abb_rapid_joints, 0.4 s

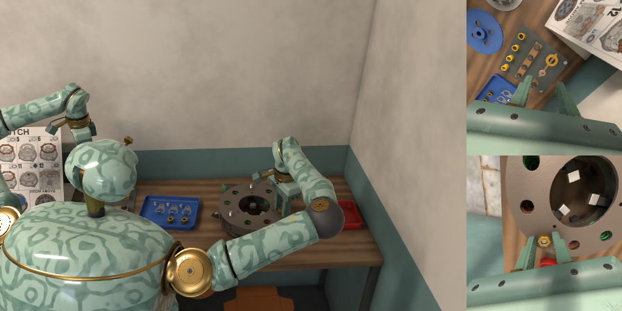R joints 144 59 -124 97 -106 106 -135, 537 -369 112, 0 0 -100, 73 69 0, 30. L joints 142 52 -102 103 -110 125 -40, 502 268 200, 1 0 -100, 73 68 0, 44. Torso joints 171. Base. Camera -512 -495 991, 81 22 -55, 27 -96 2
T_ROB_R: MoveAbsJ [144.4,59.1,-123.7,96.9,-105.6,106.1,-135.1], vmax, fine, tool0;
T_ROB_R: g_MoveTo 30.1;
T_ROB_L: MoveAbsJ [141.6,52.3,-101.6,103.5,-110.1,125.1,-39.9], vmax, fine, tool0;
T_ROB_L: g_MoveTo 43.8;
Set_torso [171.0];
Set_base [0.0,0.0,0.0];

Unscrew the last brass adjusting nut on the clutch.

T_ROB_R: MoveAbsJ [140.8,60.3,-118.5,96.8,-108.8,109.2,-79.3], vmax, fine, tool0;
Set_base [0.0,-0.2,0.0];
